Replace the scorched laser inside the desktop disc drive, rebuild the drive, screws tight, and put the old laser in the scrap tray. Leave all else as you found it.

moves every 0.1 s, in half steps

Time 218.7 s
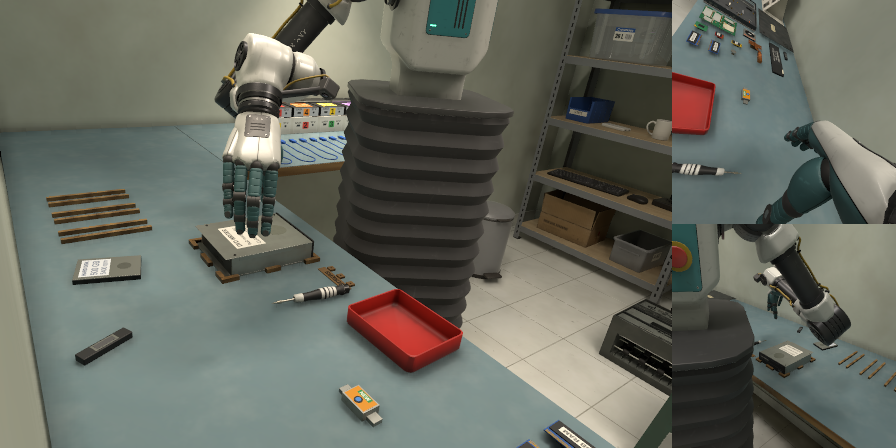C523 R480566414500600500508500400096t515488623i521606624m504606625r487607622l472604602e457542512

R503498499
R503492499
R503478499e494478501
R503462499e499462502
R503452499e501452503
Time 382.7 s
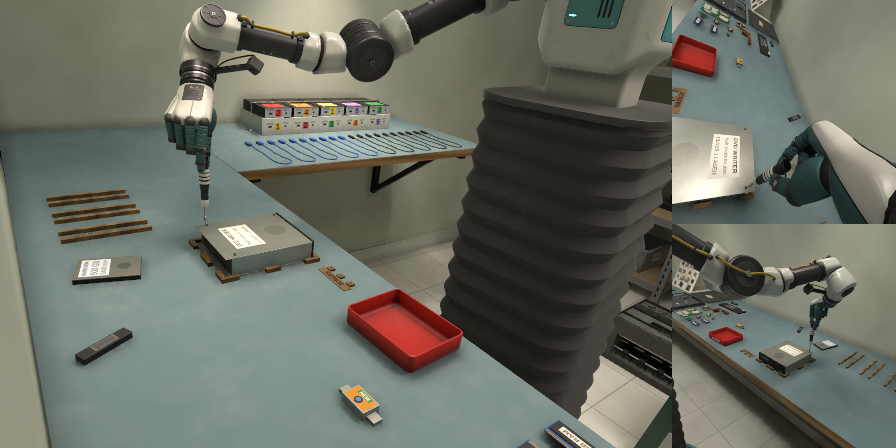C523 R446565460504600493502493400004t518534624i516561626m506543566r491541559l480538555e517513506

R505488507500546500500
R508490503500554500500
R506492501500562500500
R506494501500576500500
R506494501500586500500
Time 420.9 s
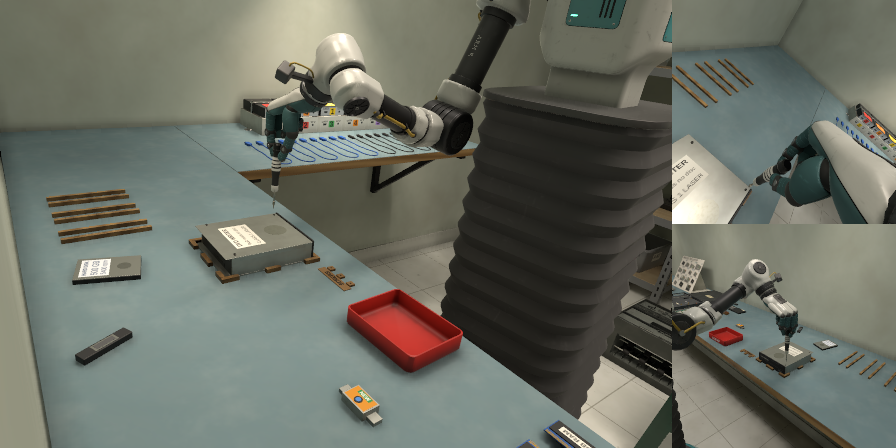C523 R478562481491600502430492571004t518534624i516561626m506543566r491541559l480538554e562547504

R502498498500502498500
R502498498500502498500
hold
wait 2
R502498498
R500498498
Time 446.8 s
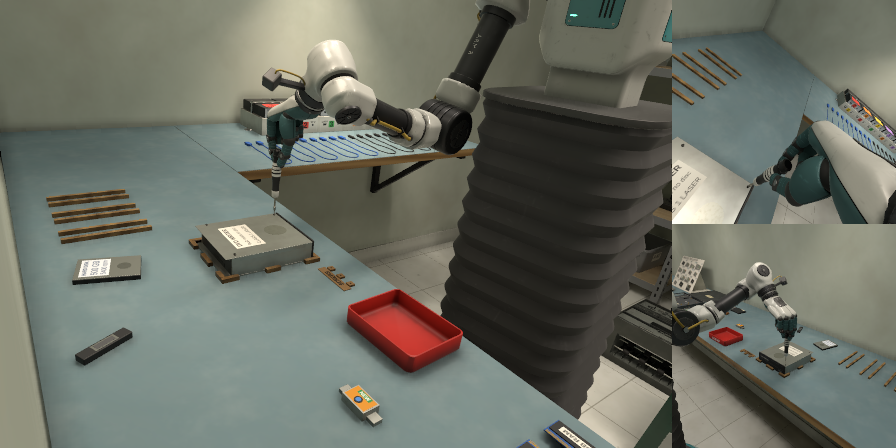C523 R478565481493600504441492580004t518534624i515562625m507544566r491541558l480539554e560546500

hold
hold
R502500502500456500500
R499500504500412500500
R501500506500392500500
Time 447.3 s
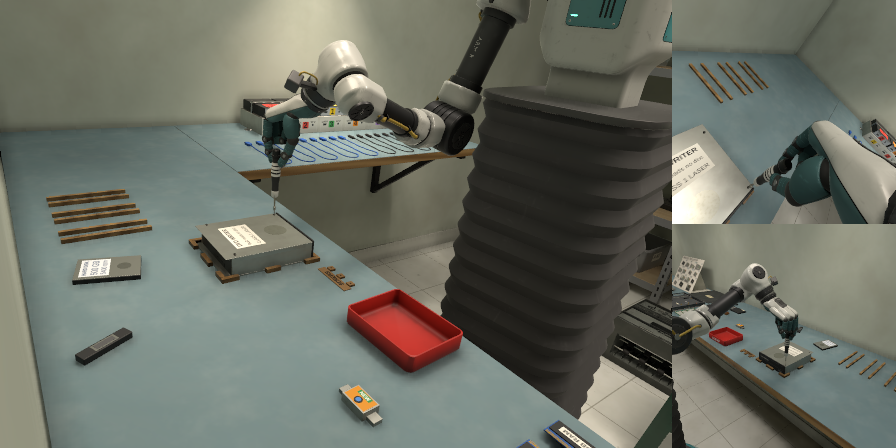C523 R478565481492600501414493551004t518534624i515562625m507544566r491541558l480539554e564548508

R499500506500390500500
R498500504500392500500
R498500500500394500500
R498500498500398500500
R499500496498404500500
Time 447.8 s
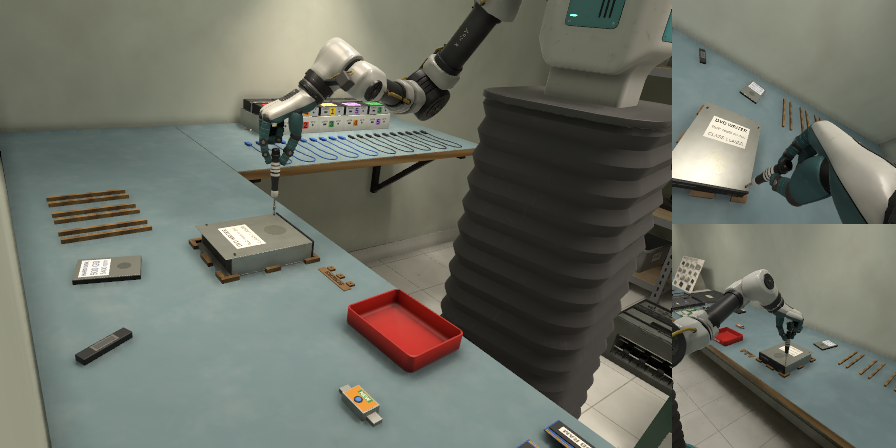C523 R477565482494600495408492461004t518534624i515562625m507544566r491541558l480539554e558537549

R499500496498408500500
R499500496498418498500
R499500496498426498500
R497500496500428500500
R497500496500430500500
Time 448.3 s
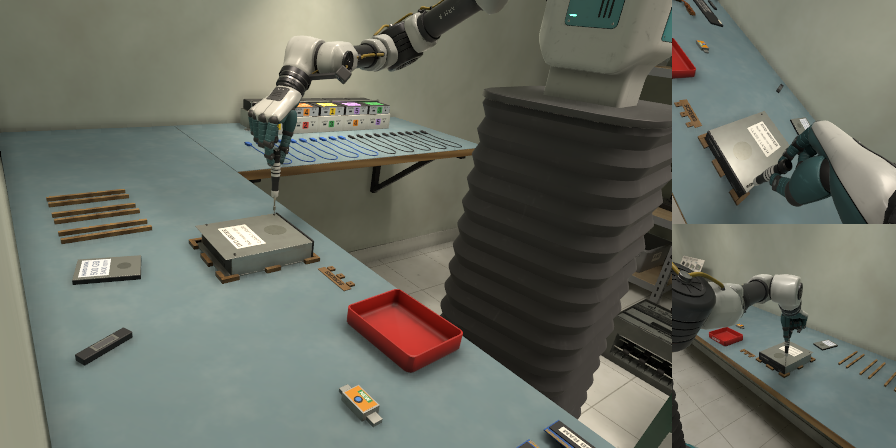C523 R477565481499600492456493410004t518534624i515562625m507544566r491541558l480539554e541512566

R497500496500430498500
R497500496500428498500
R499500494498424500500
R499500494498418500500
R501500494500410500500
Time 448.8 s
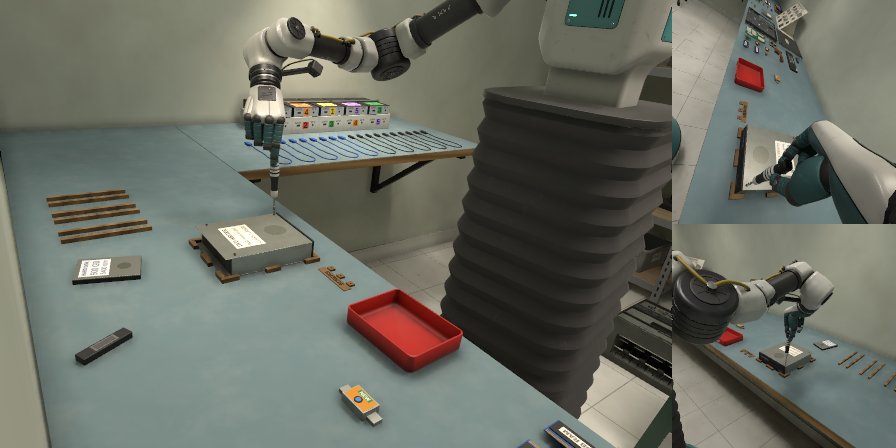C523 R476565481504600493522492403004t518534624i515562625m507544566r491541558l480539554e533517552

R503498492500412498500
R503494492500444498500
R503490494500486498500
R504490502502536500500
R505488507502574500500
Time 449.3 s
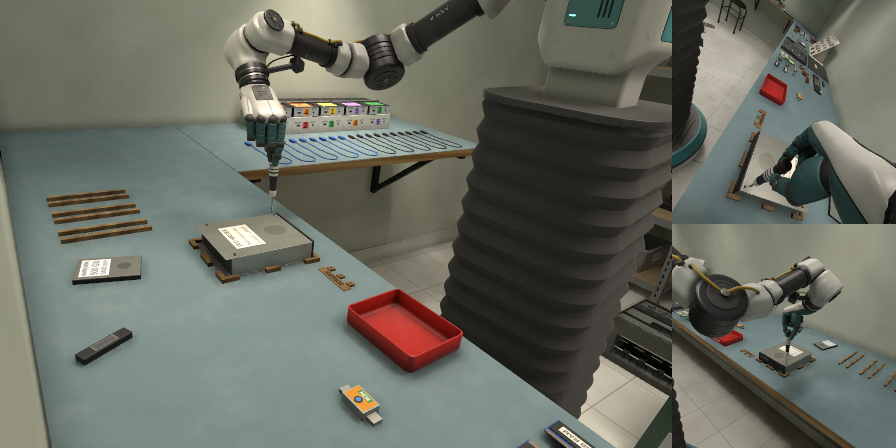C523 R475565480506600495536493407004t518534624i515562625m507544566r491541558l480539554e529520540

R507490509500586500500
R505492505498582502500
R504496501500580502500
R504496497500574500500
R504496497498568500500
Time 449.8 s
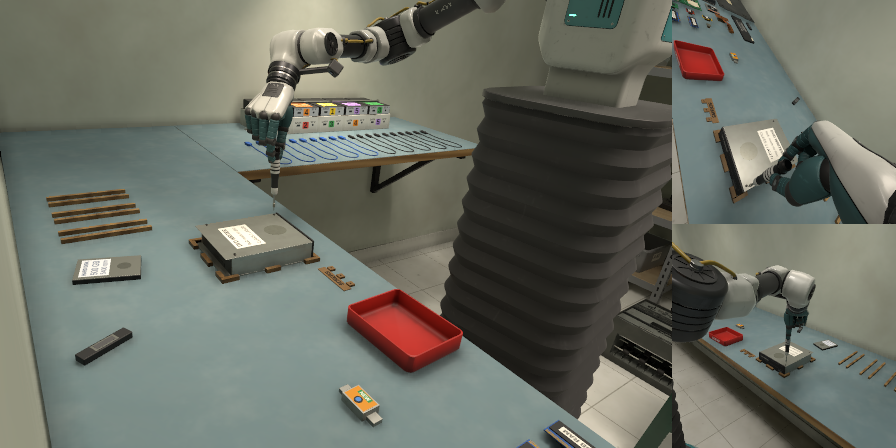C523 R476564481501600493466493406004t518534624i515562625m507544566r491541558l480539554e537509564

R504496497498566502500
R506496499498570502500
R506496499500572502500
R506496499500576500500
R504496497500584500500
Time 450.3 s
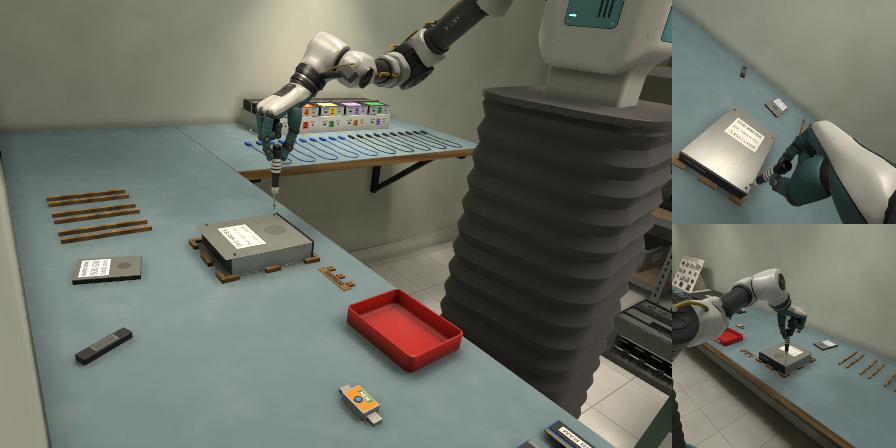C523 R477563482495600492416492446004t518534624i515562625m507544566r491541558l480539554e549522563

R502496498502590500500
R504496497502594500500
R505498495502598500500
R507500493502602498500
R507498493502606498500
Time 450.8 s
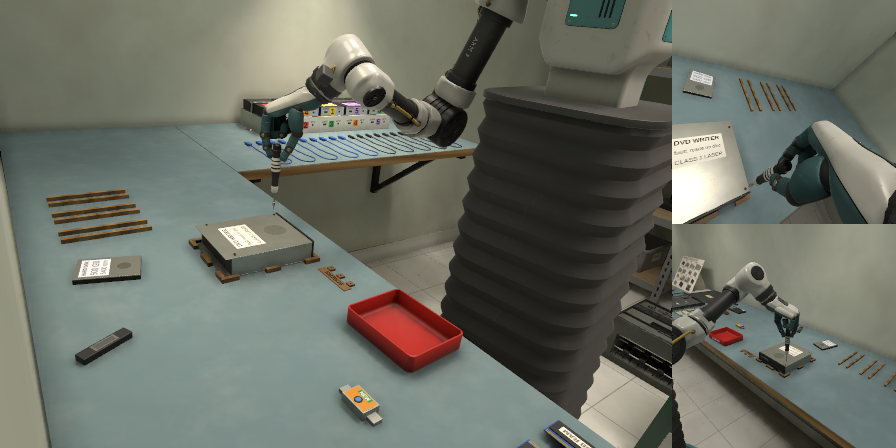C523 R478563482491600498405492530004t518534624i515562625m507544566r491541558l480539554e564547524

R505498493502608498500
R505498491502608498500
R503496492502576498500
R503496494
hold
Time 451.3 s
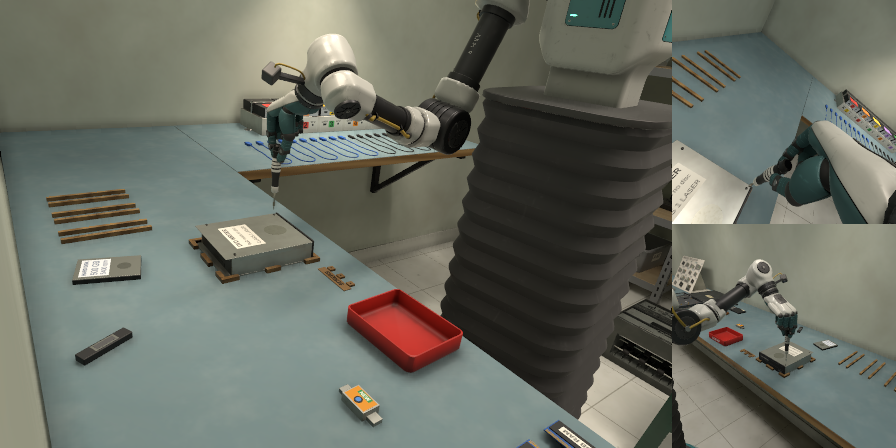C523 R478563480493600504441492581004t518534624i515562625m507544566r491541558l480539554e560545500

R504496501500500500500
hold
hold
R502504498
R502510498
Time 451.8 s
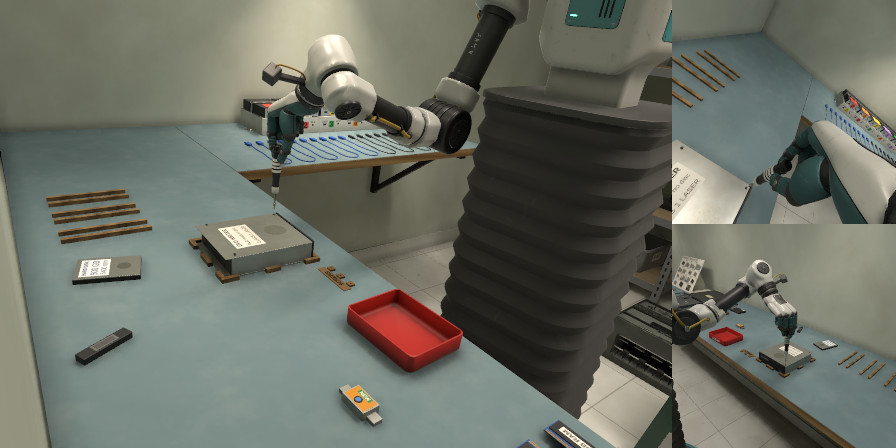C523 R478564481492600504441492581004t518534624i515562625m507544566r491541558l480539554e560545499

R502512498
R502508500
hold
hold
hold
R500500502500454500500
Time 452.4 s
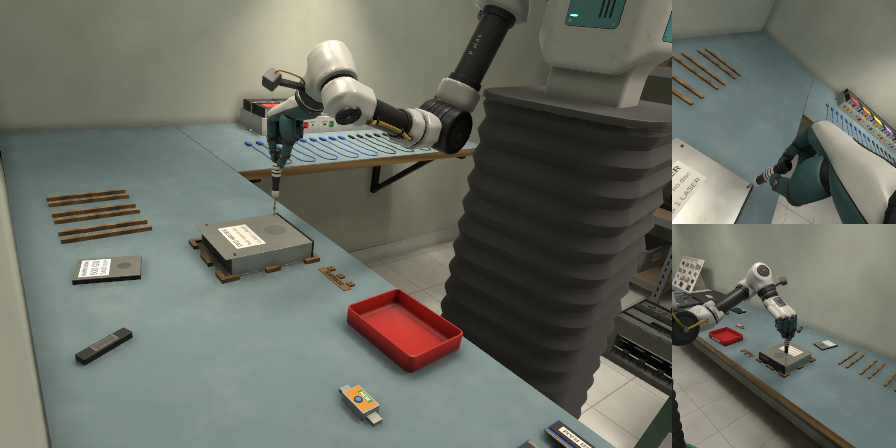C523 R478565481492600504441492581004t518534624i515562625m507544566r491541558l480539554e560546500

R499500504500410500500
R501500506500390500500
R499500506500390500500
R498500504500392500500
R498500500500396500500
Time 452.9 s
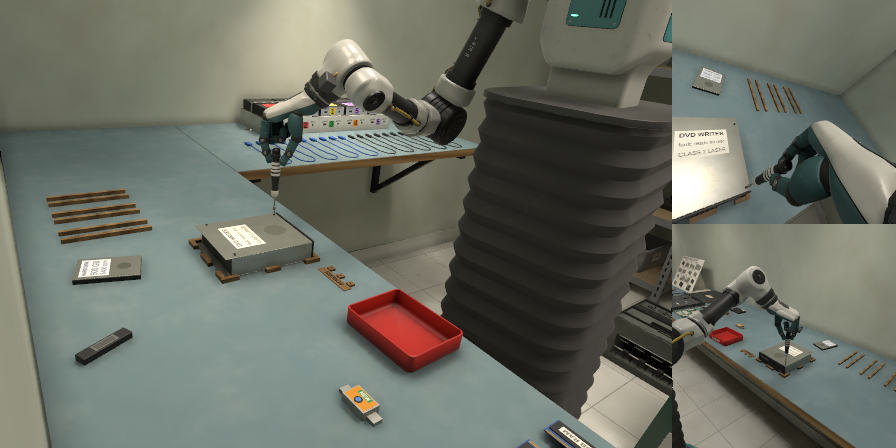C523 R477565482492600497400492504004t518534624i515562625m507544566r491541558l480539554e564545532

R499500496498400500500
R499500494498402500500
R499500496498408500500
R499500496498418498500
R499500496500426498500
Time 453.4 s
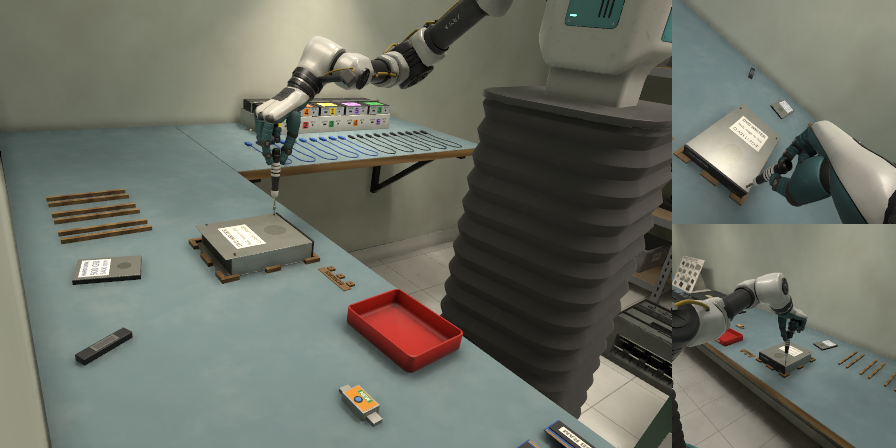C523 R477565482497600492430492429004t518534624i515562625m507544566r491541558l480539554e547519564

R497500496500428500500
R496500498500430500500
R496500498500430500500
R497500496500426498500
R499500494498422498500
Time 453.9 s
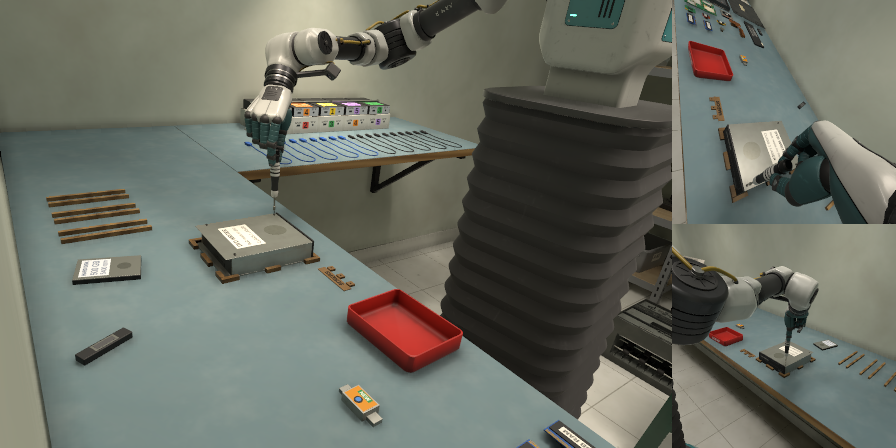C523 R476565481502600493486493401004t518534624i515562625m507544566r491541558l480539554e536512561

R499500492498416500500
R501500492500410500500
R503498492500414498500
R503494492500444498500
R502490496500486500500
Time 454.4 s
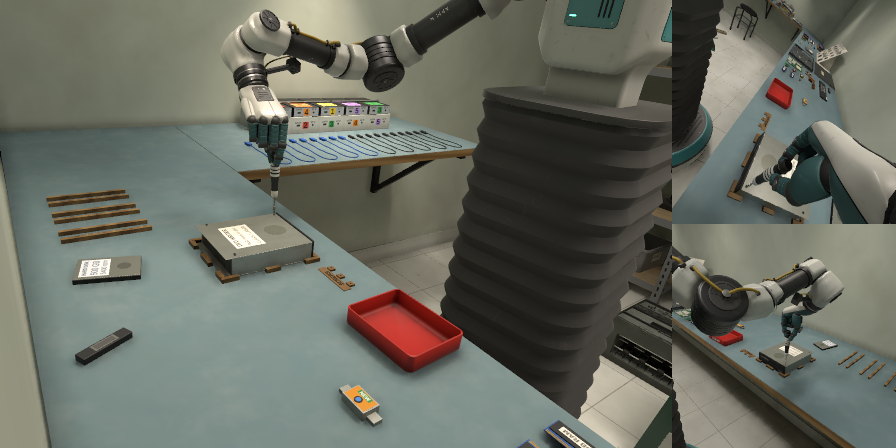C523 R476565480507600495552492415004t518534624i515562625m507544566r491541558l480539554e528521536

R504488502500536500500
R503488506502574500500
R505490507500586500500
R506492503498582502500
R506496501500578502500
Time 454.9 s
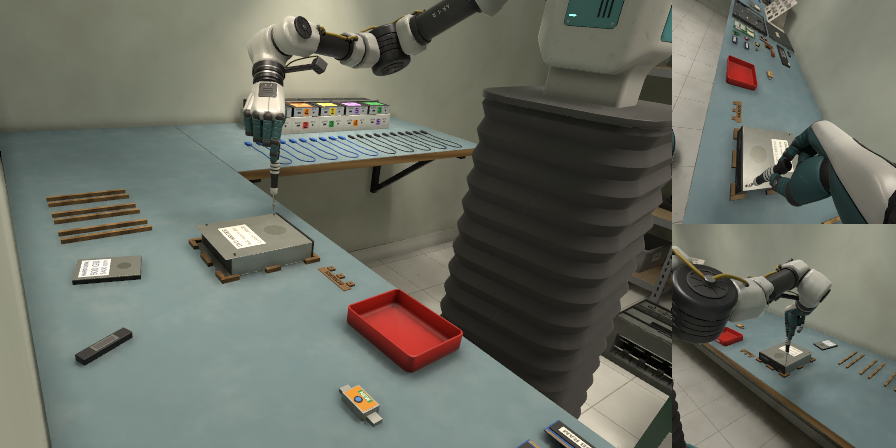C523 R476564481503600493499493400004t518534624i515562625m507544566r491541558l480539554e534513558

R506496499500574500500
R504496497498568500500
R504496497498568500500
R504496499498568502500
R504496499500570502500
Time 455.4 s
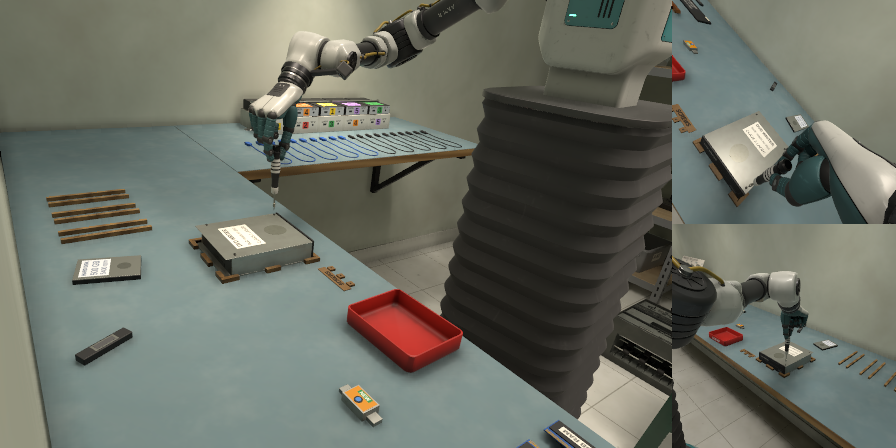C523 R477563481498600492440492421004t518534624i515562625m507544566r491541558l480539554e542511567

R504496499500576500500
R504496499500586500500
R504498499502592500500
R504498497502594500500
R505498495502596500500
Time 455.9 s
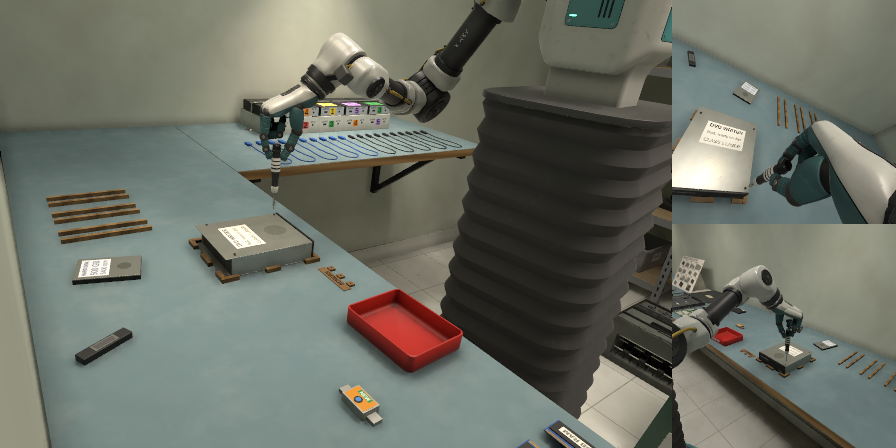C523 R477563482493600494402492485004t518534624i515562625m507544566r491541558l480539554e560540543

R505498495502602500500
R507498493502608498500
R505498491502610498500
R503496490502606498500
R503496492502574498500
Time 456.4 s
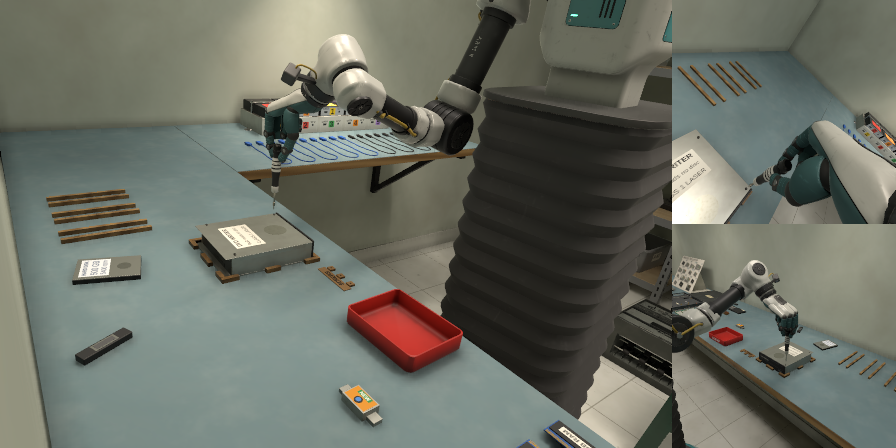C523 R478563481491600502431492572004t518534624i515562625m507544566r491541558l480539554e562547504

R502496496502532498500
hold
hold
R504496499
R502496496500500500500
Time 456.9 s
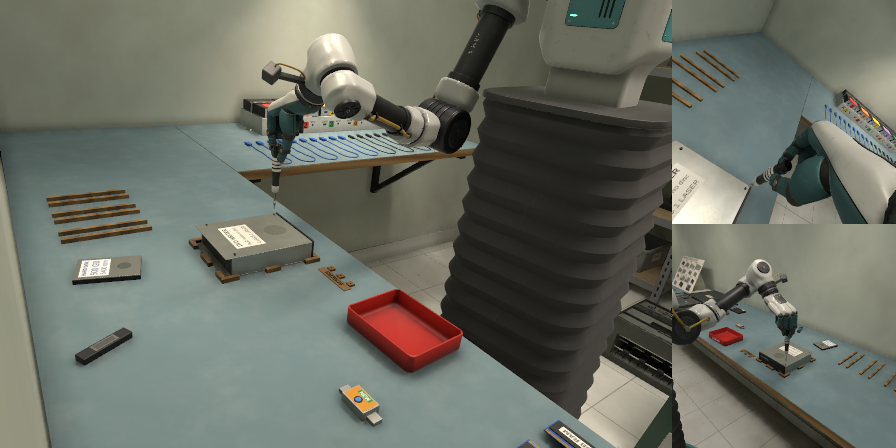C523 R478563481493600504441492581004t518534624i515562625m507544566r491541558l480539554e560545499

R502500498
R502508498
R502512500
R502510500
R502504500
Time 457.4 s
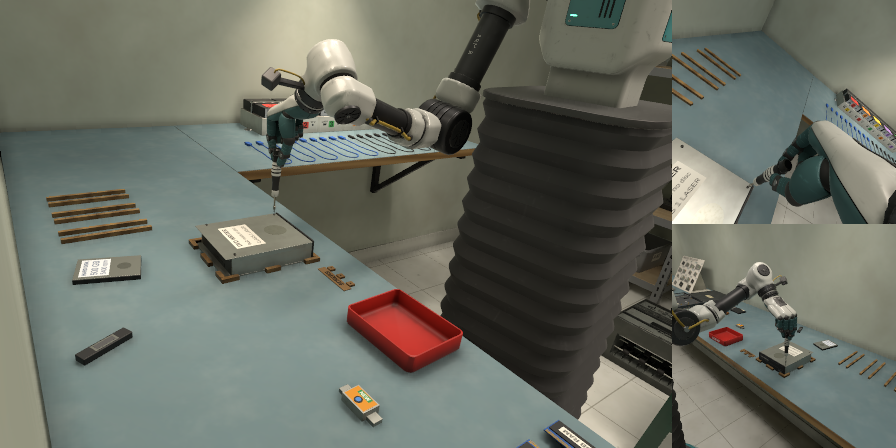C523 R478565481493600504441492581004t518534624i515562625m507544566r491541558l480539554e560546500

hold
R504500499
hold
hold
R500500502498454500500
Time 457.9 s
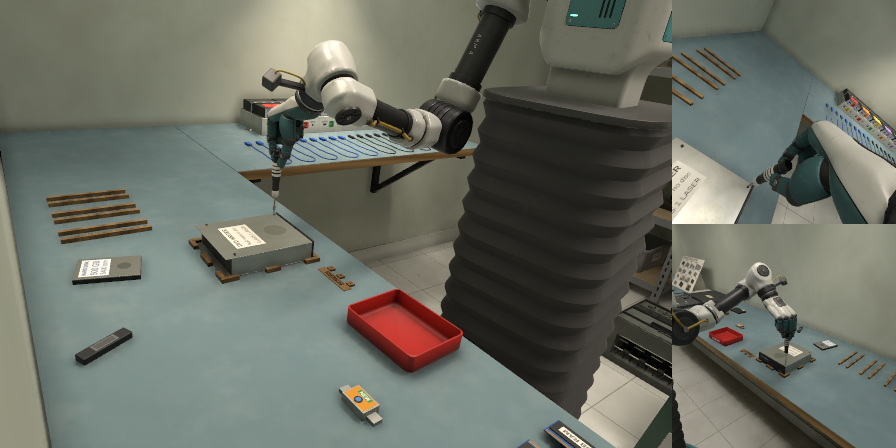C523 R478565480492600504439492579004t518534624i515562625m507544566r491541558l480539554e561546500

R499500504500410500500
R501498506500390500500
R499498506500390500500
R498498504500392500500
R496498499500394500500
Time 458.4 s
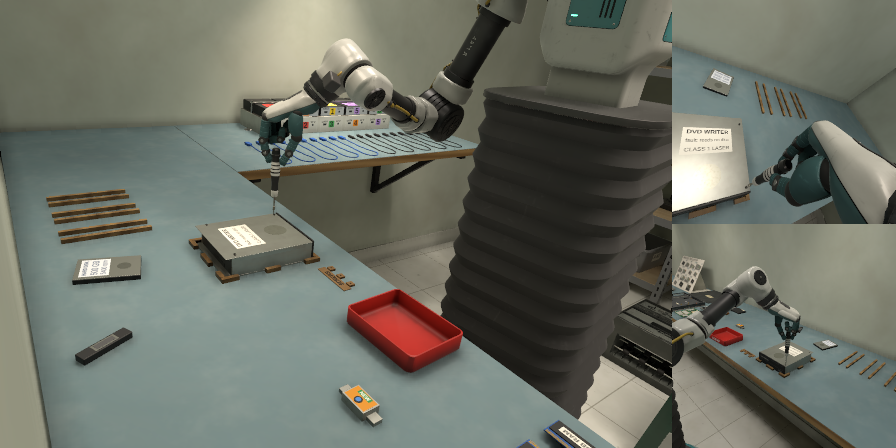C523 R477565482493600497400492496004t518534624i515562625m507544566r491541558l480539554e564545531

R499498496498398500500
R501498496498402500500
R501498496498408500500
R499498496498418500500
R497500496500426500500
